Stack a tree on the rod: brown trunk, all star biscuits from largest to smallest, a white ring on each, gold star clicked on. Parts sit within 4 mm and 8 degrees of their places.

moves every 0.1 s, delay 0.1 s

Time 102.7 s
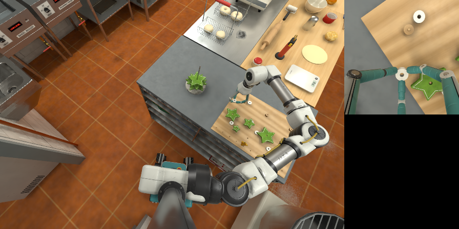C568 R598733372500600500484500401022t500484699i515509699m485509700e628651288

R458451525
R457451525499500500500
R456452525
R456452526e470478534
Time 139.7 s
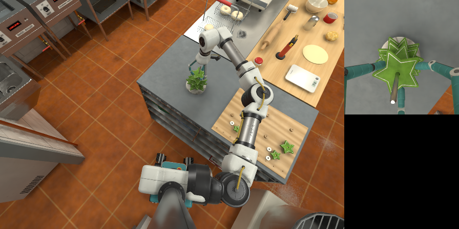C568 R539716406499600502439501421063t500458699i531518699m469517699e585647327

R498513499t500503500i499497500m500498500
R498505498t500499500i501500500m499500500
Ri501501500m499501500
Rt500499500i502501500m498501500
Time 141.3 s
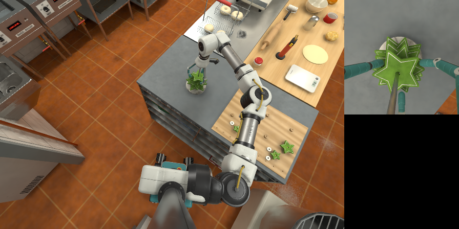C568 R539721405499600502438501421084t500452699i542524700m458524700e586650327

R512477467e532488484
R520484451500499500500
R529495442500494500500
R534502442499489500500t500503500i498499500m502498500
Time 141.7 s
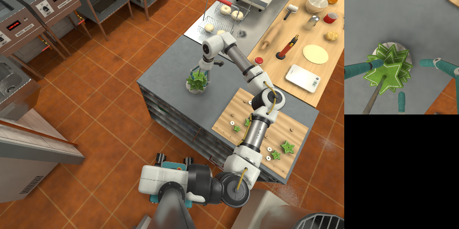C568 R546714392499600503440502420084t500452699i542524700m458524700e601646319

R538509446498483500500t500508500i493496500m507496500
R539514450498480500500t500512500i490494500m510494500
R540516452498478499500t500512500i489494500m511494500
R540515453499477499500t500512500i489494500m511494500
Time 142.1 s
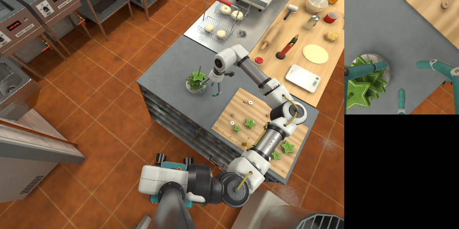C568 R557718376499600503456502410063t500463700i533519700m467519700e613648308

R540515453499476499500t500507500i494497500m506497500
R539515453499477499500t500505499i493496498m507496498
R540516454499477499500t500502500i498498500m502498500e531503449
R540516454499477499500i498499500m502499500
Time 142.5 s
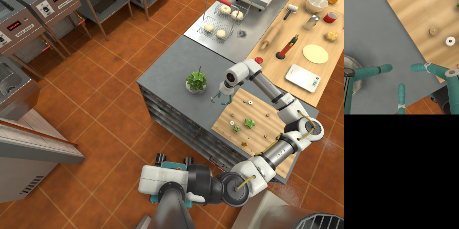C568 R573725359500600502486502401040t500473699i523513699m477513699e629651288

R540515454498477500500t500505499i494496499m506497499
R539516454499477500500t500501500i499500500m501500500
R539517454499477499500t500504499i495497499m505497499
R537520456499478499500t500500501i502501501m498501501
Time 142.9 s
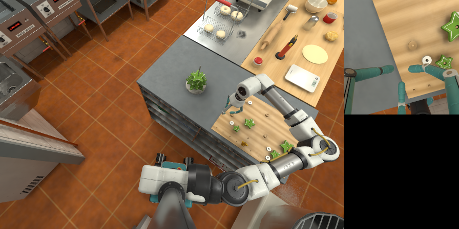C568 R585731345499600501511501401035t500475699i520512699m480512699e635653274

R529524465499483499500
R519527476499488500500i502501501
R509520488
hold
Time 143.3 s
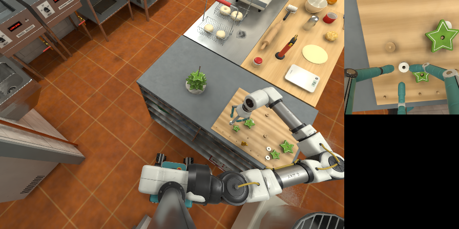C568 R595739334500600500530500405036t500476700i521512700m479512700e639654259

hold
R499499499
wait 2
R499504499
R499510499500500499500
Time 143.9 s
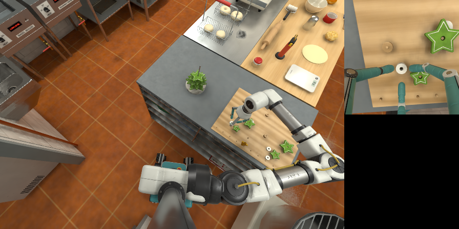C568 R596741334500600500531500405036t500476700i521512700m479512700e639655258

R499513500
R499514500
R499514500
R499513499
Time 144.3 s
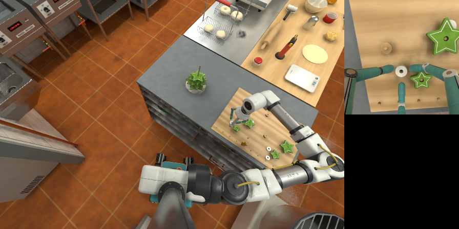C568 R596745334500600500531500405036t500476700i521512700m479512700e639656258

R498509499
hold
hold
Rt500503500i497498500m503498500
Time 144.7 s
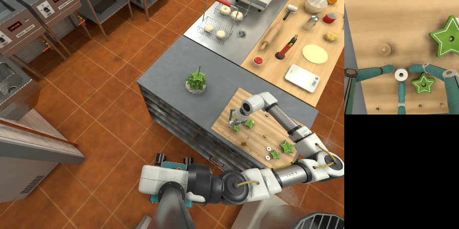C568 R596749334500600500531500405036t500476700i521512700m479512700e639657259

Rt500505500i495497500m504497500
Rt500505500i495497500m505497500
Rt500505500i495497500m505497500
Rt500505500i495497500m505498500
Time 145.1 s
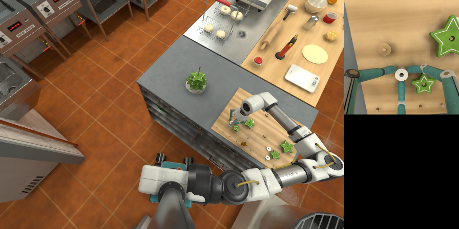C568 R596749334500600500531500405026t500481700i516509700m483510700e639657259

Rt500502499i498499499m502499499
Rt500505498i492496497m507496497
Rm508495497
hold
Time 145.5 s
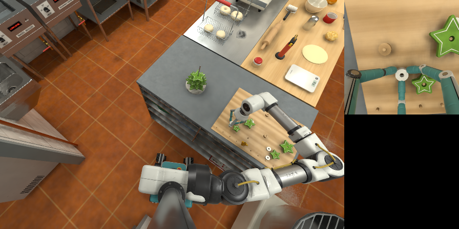C568 R596749334500600500531500405022t500483699i515508700m484509699e639657259

hold
R499485499m507496498
R498471501
R490457511
R481453522500501500500e495488524
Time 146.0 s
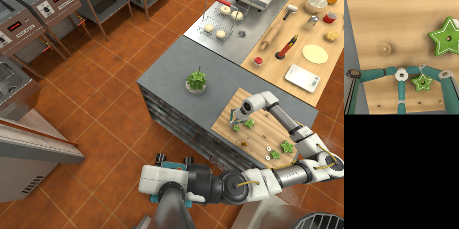C568 R595743334500600500531500405022t500483699i515508700m485509699e639656259

R472453535500502500500e490489540
R468456541500503500500
R465457543500503500500
R465458543500503500500
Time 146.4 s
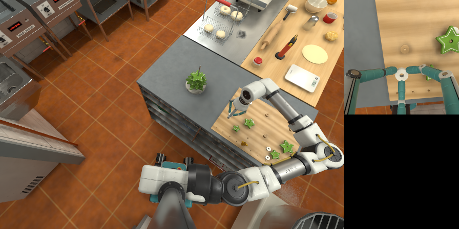C568 R587728346500600500529500404022t500483699i514508700m485509699e635652275

R465458543501503499500
R465459543501503499500
R464458544501503500500
R465459544
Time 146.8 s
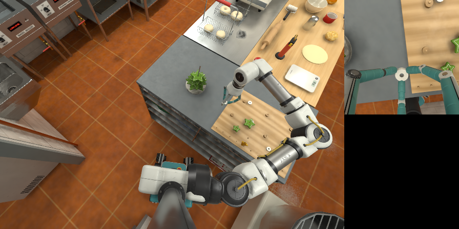C568 R577716359501600500526500403022t500483699i514508700m485509699e628649288

R465459544501502500500
R465459543501503500500e463480542
R464459543501503500500e460477540
R464461544501503500500
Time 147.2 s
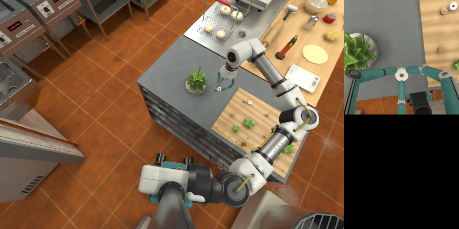C568 R563700377500600500522500402022t500483699i514508700m485509699e613641308

R462466546
R461472548501502499500
R459482551
R459492551
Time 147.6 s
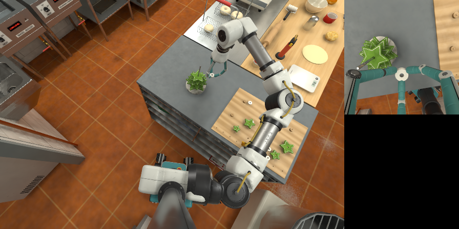C568 R551689394500600500519500402022t500483699i514508700m485509699e594634321

R466504542501500500500
R476512530
R487512516
hold
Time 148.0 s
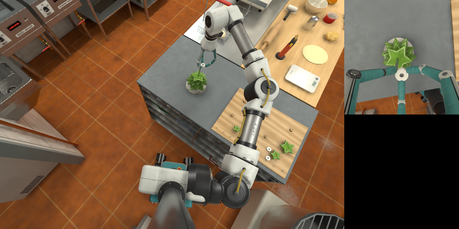C569 R541690407500600500519500402022t500483699i514508700m485509699e580634328

hold
hold
hold
hold
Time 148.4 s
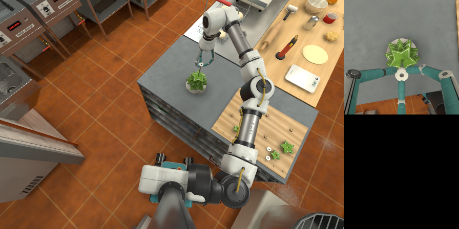C568 R540692408500600501519501402022t500483699i514508700m485509699e579635329

R499501499
R499503499499500501500
R499506498
R498510499
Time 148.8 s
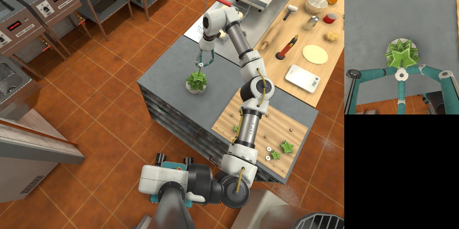C568 R540693408499600500519500402022t500483699i514508700m485509699e579636329

R498521499
R499533499
R499548498
R499555499
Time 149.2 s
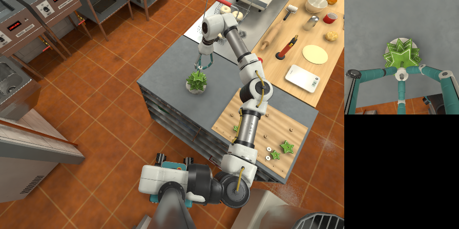C568 R540703409499600500519500402022t500483699i514508700m485509699e581641329

R498550498
R499537499500500500500t500503499i494498498m505496498
R499521498t500501500i498499500m502499500
Rt500499500i501500500m500501500
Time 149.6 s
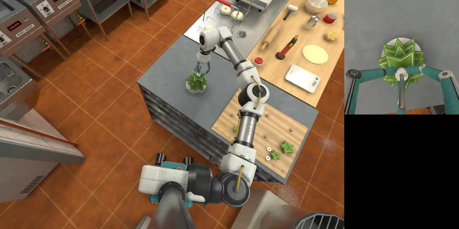C568 R540718408499600500519500402022t500483699i515509700m484509700e582648329

Rt500499500i501501500m499501500
Rt500498500i502501500m498501500
Rt500497500i502501500m498501500
Rt500497500i503502500m498501500
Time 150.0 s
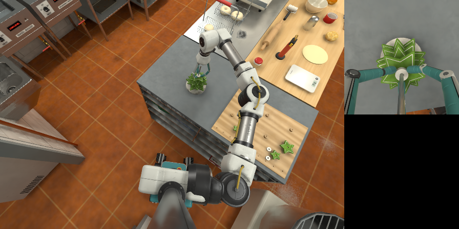C568 R540719408499600500519500402027t500480700i517509700m482510700e582649329

hold
hold
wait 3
R504488497t500496500i504502500m496502500
R512479494
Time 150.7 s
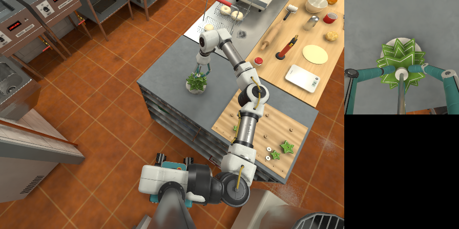C568 R540719408499600500519500402031t500478700i519511700m481511700e582649329

R529477488t500497500
R545484480500501500500t500498500
R555493471500502500500t500493500i505503500m495503500
R556499463499503500500t500488500i510506500m490506500
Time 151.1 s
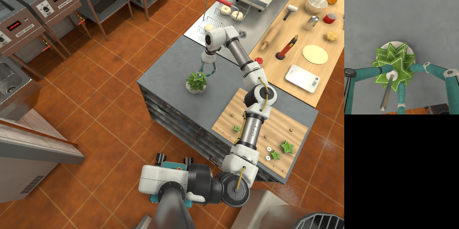C568 R549713405499600500519500402040t500474700i523513700m477513700e590646325

R552503458499504500500t500485500i513508500m486508500
R550506455499504500500
R548507454500505500500
R548507454500505500500
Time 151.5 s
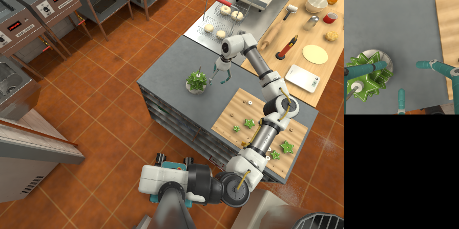C568 R568714392499600500515500401072t500457700i536521700m463521700e609647312

R548507454499505500500
R548507454499505500500
R549507454499505500500
R549507454499505499500e531502448
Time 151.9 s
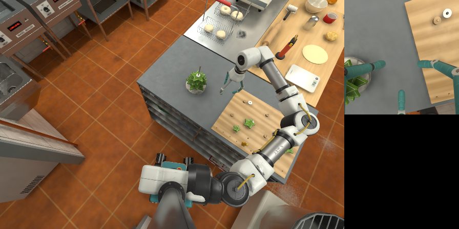C568 R587717374499600500508500400074t500456700i537522700m462522700e627650291

R549507454499505499500e528502446
R548507454499505500500e525502445
R548507454499505500500e522504444
R548507454499505500500e518504446
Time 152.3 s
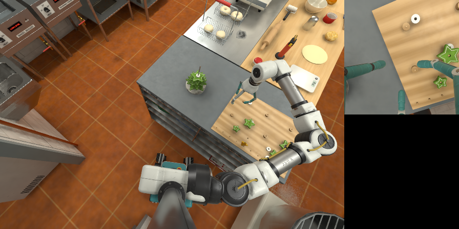C568 R602720361500600500503500400074t500456700i537522700m462522700e634650277

R548507454500505500500e515503446
R549507454500505500500e512502446
R549507453500505499500e509501446
R549507454500505499500
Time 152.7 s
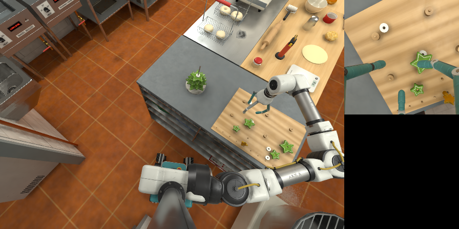C568 R621723343499600500496500400074t500456700i537522700m462522700e640651253

R548507454499505499500
R548507454499505500500
R549507454500505500500
R549507454500505500500
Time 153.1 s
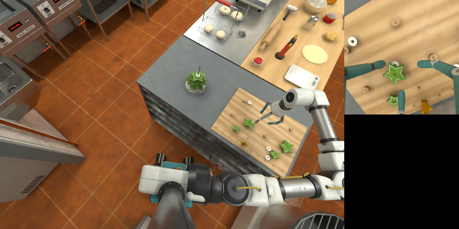C568 R639726328500600500490500401074t500456700i537522700m462522700e641651236

R549506454500505499500
R548507454500505499500
R549507454500505499500e496500467
R548507454500505500500e495502471
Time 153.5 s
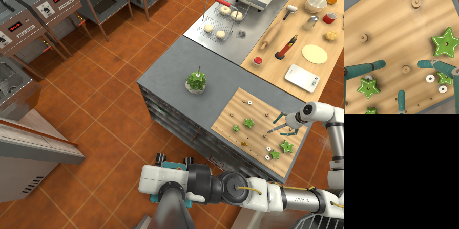C568 R654729314500600500485500401074t500456700i537522700m462522700e639650226

R548509455500505500500e495503475
R545512457500505499500
R535518466500504499500
R523522476
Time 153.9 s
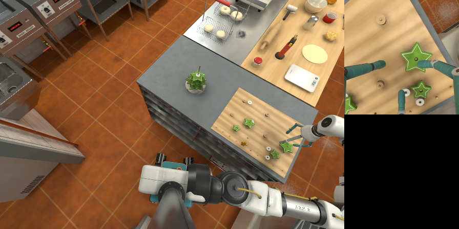C568 R673733298500600500478500402074t500456700i537522700m462522700e637650215

R511517488
R504509495
hold
hold
